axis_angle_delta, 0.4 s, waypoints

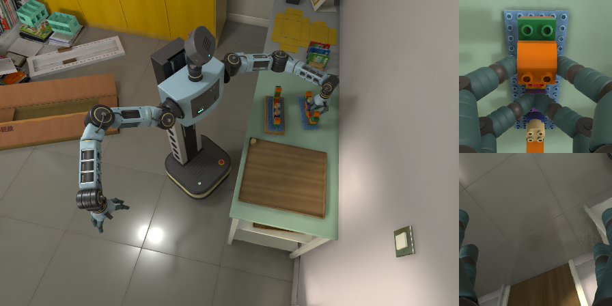R 215 -672 228, 0 0 -100, 0 100 0, 112, tips 19 -66 131, 19 66 131, -19 66 131, -19 -66 131. L 524 498 125, 1 -1 -100, -74 -68 0, 25, tips 19 21 131, 19 -20 130, -19 -6 127, -19 4 127. Base. Camera 741 -612 1358, -28 39 -88, 75 66 5

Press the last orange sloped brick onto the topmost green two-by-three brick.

right position: 0.0 0.0 0.0; rotation: -0.28 0.96 0.00 0.1
left position: -0.1 0.1 -1.1; rotation: 0.36 0.93 0.00 0.6; gripper: 0.9; thumb: 0.0 -2.7 -1.2; index: 0.0 3.9 -2.3; middle: 0.0 2.5 -1.8; ring: 0.0 -2.4 -1.8
base: 0.0 0.0 0.0
